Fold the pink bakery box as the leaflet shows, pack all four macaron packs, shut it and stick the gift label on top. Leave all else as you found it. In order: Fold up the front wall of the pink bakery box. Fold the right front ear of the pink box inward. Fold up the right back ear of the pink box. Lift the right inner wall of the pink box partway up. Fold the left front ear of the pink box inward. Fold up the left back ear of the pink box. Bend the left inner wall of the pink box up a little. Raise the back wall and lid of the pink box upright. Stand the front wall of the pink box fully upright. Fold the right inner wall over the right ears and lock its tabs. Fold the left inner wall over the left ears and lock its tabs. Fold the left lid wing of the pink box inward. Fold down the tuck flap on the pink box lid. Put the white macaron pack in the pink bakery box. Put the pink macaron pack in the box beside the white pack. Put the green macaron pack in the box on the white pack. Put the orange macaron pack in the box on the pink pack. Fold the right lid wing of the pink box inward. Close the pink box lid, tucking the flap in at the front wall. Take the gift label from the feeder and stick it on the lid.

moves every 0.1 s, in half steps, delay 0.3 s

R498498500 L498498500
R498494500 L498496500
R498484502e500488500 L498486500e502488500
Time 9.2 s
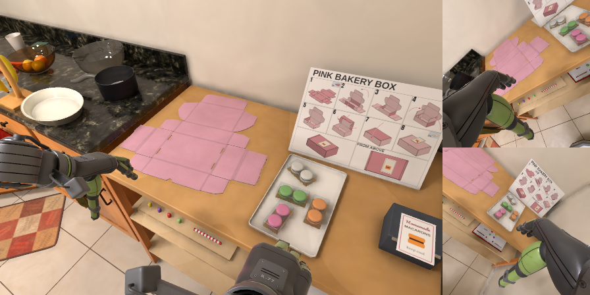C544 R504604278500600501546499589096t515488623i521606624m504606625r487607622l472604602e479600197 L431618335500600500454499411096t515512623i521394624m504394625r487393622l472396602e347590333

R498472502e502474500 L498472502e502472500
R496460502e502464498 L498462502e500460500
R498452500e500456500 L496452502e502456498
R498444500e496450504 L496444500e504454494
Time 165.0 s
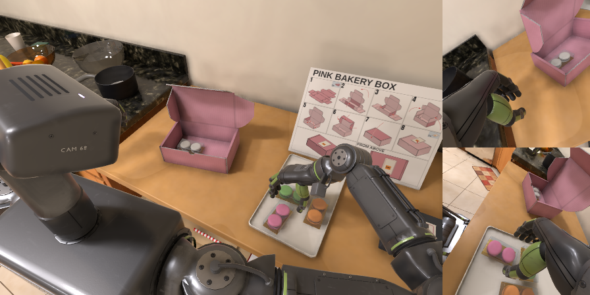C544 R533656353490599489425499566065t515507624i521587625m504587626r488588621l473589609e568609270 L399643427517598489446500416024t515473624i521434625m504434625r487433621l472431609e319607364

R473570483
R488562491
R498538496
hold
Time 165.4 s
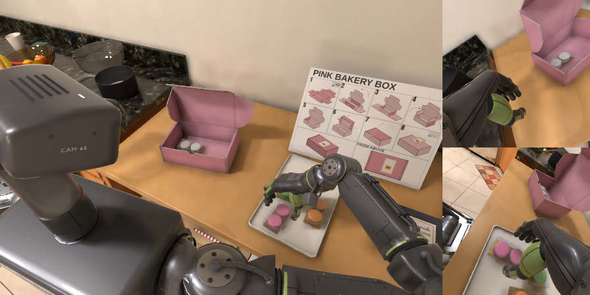C544 R529664350491599488423501564065t515507624i521587625m504587626r488588621l473589609e568610270 L399643427517598489446500416024t515473624i521434625m504434625r487433621l472431609e319607364

hold
Rt500505500i500495500m500495500r500495500l500497500
Rl500497500
Ri500495500m500495500r500495500l499498500
Rt500504500i500495500m500495500r500495500l499502499
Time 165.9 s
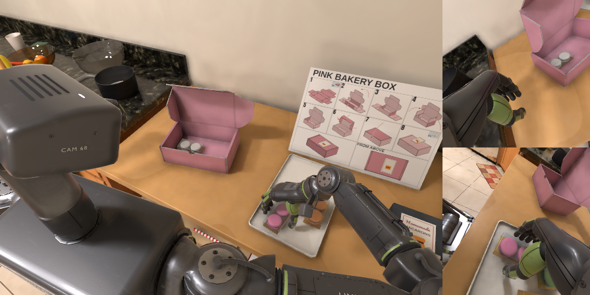C544 R528671350491599488423501564065t515507624i521587625m504587626r488588621l473589609e568612270 L399643427517598489446500416024t515473624i521434625m504434625r487433621l472431609e319607364

Rt500504500i500495500m500494500r500495500l499503498
Rt500504500i500495500m500494500r500495500l499504498
Rt500504500i500495500m500494500r500495500l499508498
Rt500504500i500495500m500494500r500495500
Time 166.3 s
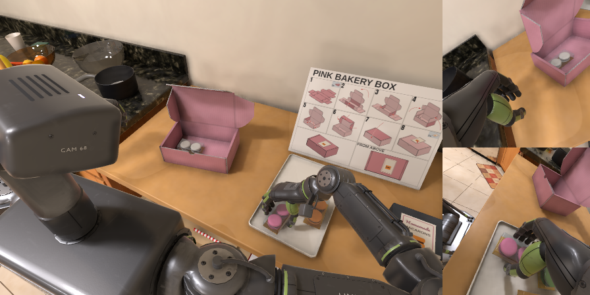C544 R528671350491599488423501564052t515513625i521580625m504580626r488581621l474582611e568612270 L399643427517598489446500416024t515473624i521434625m504434625r487433621l472431609e319607364

Rt500500499i500499500m500499499r500494500
Rt500505499i500499500m500499499r500495500
Rt501511499i500497499m500499499r499500500
Rt500511499
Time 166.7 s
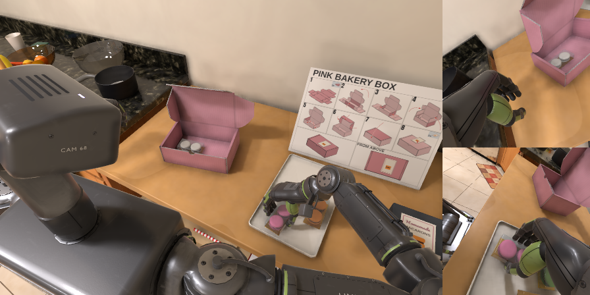C544 R528671350491599488423501564046t515514625i521576626m504575626r488576621l473588610e568612270 L399643427517598489446500416024t515473624i521434625m504434625r487433621l472431609e319607364

Ri500495499m500497499r500499500
Rr501499500
hold
hold
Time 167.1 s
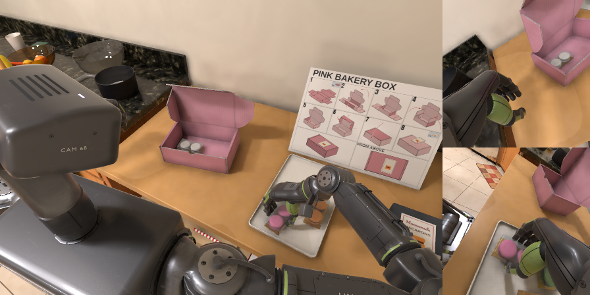C544 R528671350491599488423501564045t516515624i521576625m504575625r487575622l472590609e568612270 L399643427517598489446500416024t515473624i521434625m504434625r487433621l472431609e319607364

R491452512500502500500
R481408527500508500500e505478522
R470408547500520500500
R459432562500532500500
R448456575500544500500
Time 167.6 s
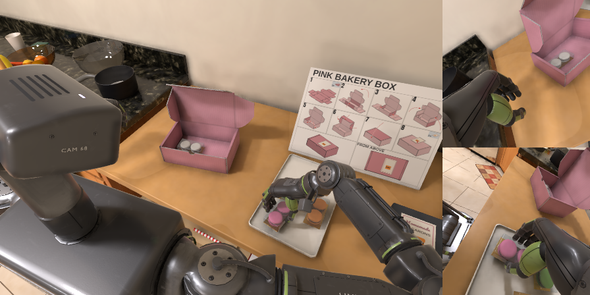C544 R526661352491599488425501566045t516515624i521575625m504575625r488575622l473590609e568610272 L399643427517598489446500416024t515473624i521434625m504434625r487433621l472431609e319607364

R443472587500552500500
R439482591502558500500
R437484593502560500500e487478599
R435484593502560500500t498509499m500497500e476472611
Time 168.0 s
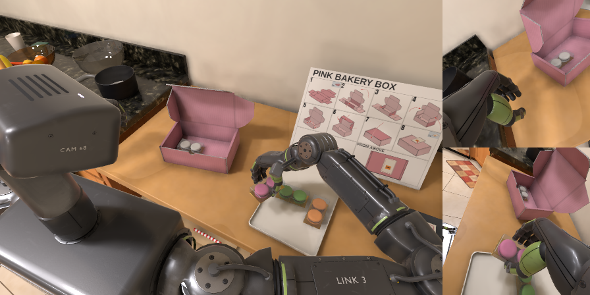C544 R518651366488599490443501582045t516515624i521575625m504575625r488575622l473590609e569608281 L399643427517598489446500416024t515473624i521434625m504434625r487433621l472431609e319607364

R433484593500558500500
R427486588500554500500
R422490584502550500500
R412494578502544500500
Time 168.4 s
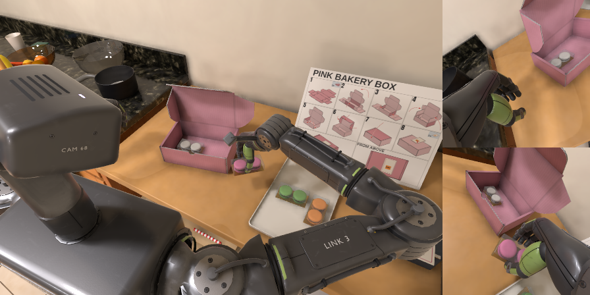C544 R504648386486599496483501599045t515515624i521575625m504575625r488575622l473590609e566603302 L399643427517598489446500416024t515473624i521434625m504434625r487433621l472431609e319607364

R406498575502536500500e410486616
R416510572500530500500e411496598
R440526569500524500500e420510576
R485554563500514500500t501509499r500498499e452530544
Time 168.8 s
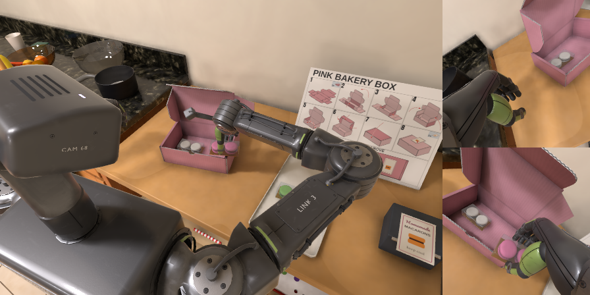C544 R486647405485599501517501598045t514515624i521575625m504575626r488575622l473590609e553600329 L399643427517598489446500416024t515473624i521434625m504434625r487433621l472431609e319607364

R521574555e479544519
R528586533e494550508 Le500502500
R517584513502500500500e496548504
R506562502
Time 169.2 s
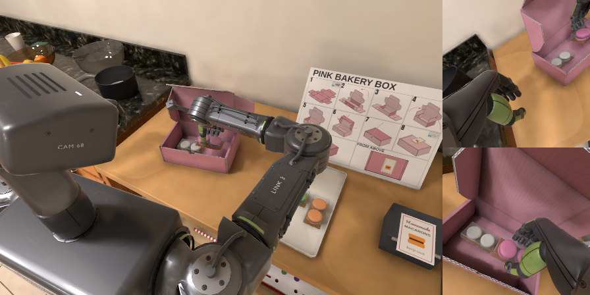C544 R477655421486599503531501595045t514515624i521575625m504575626r488575621l473590609e537601346 L399643427517598489446500416024t515473624i521434625m504434625r487433621l472431609e319607364

R502542498
R500516498
hold
hold
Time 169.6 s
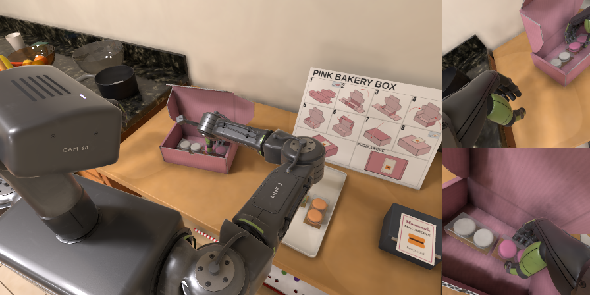C544 R480670424486599504531501595045t515515624i521575625m504575626r488575621l473590609e536611347 L399643427517598489446500416024t515473624i521434625m504434625r487433621l472431609e319607364

hold
Rt500505500i500498500m500499500r500499500
Rt500501500i500501500m500500501r500501500
Rt500498500i500502500m500502500r500502500l500502499
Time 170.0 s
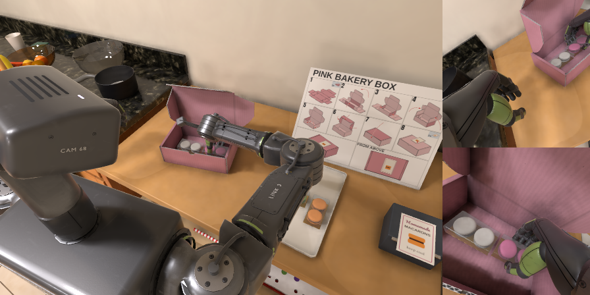C544 R480671424486599505531500595045t515515624i521575625m504575626r488575621l473590609e536612347 L399643427517598489446500416024t515473624i521434625m504434625r487433621l472431609e319607364

Rt500496500i500504500m500504500r500505500l500504498
R502500496t500491500i500510500m500512499r500511500l500508497
Rt500493500m500510499l499506498
Rt500497500l499501500
Rm500501500l500496502
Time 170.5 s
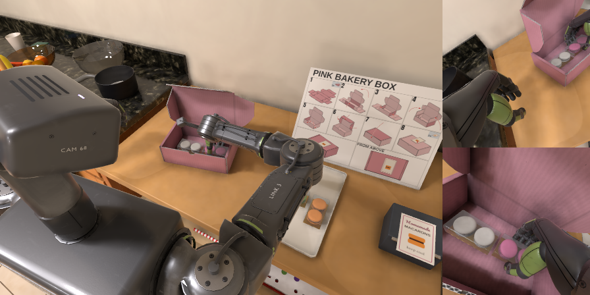C544 R480672424486599504531500595049t515513624i521577625m504577626r488577621l473590609e536612347 L399643427517598489446500416024t515473624i521434625m504434625r487433621l472431609e319607364

R498470494l500494502
R495422488
R488396469t500499500i500501500m500501500r500502501l500499500e510440493
R479404445
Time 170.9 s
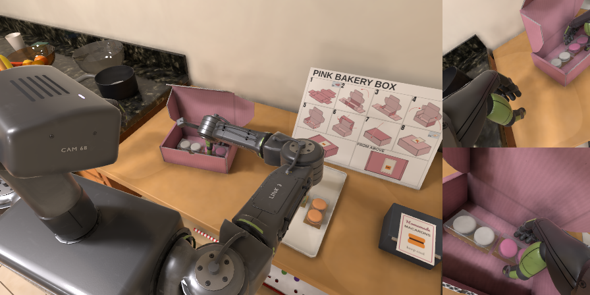C544 R480672424486599504531500595065t515507624i521586625m504587625r488586621l472593608e536612347 L399643427517598489446500416024t515473624i521434625m504434625r487433621l472431609e319607364

R500434430500502500500
R546468422498504500500
R586486422498504500500e574490426
R604496423500504500500e581498408
